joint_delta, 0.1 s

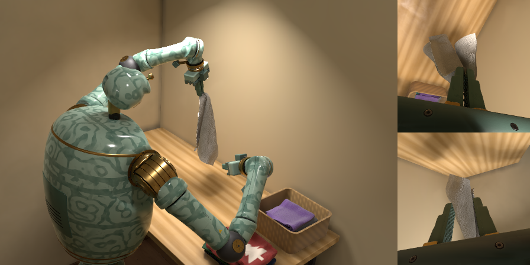R joints 37 38 -14 113 120 -90 -10, 479 -143 258, 21 87 -44, -97 24 0, 30. L joints 125 21 -82 80 143 -136 34, 539 119 462, 34 10 -94, 90 25 35, 4. Torso joints 320. Base. Camera -548 -1109 1041, 60 68 -42, 76 -64 6

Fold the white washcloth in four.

R494497504503498505495500 L497491504490496500490496 B500500500
